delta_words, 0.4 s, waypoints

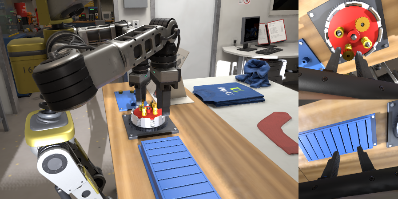R 34 266 597, 0 100 1, -23 -1 97, 40. L -39 361 891, 0 100 0, -39 0 -92, 33. Base. Camera 468, -1 37 93, 100 2 0

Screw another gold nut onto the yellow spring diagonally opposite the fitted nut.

R down 1 tipaway 0 L right 0 ccw 52 B500500500
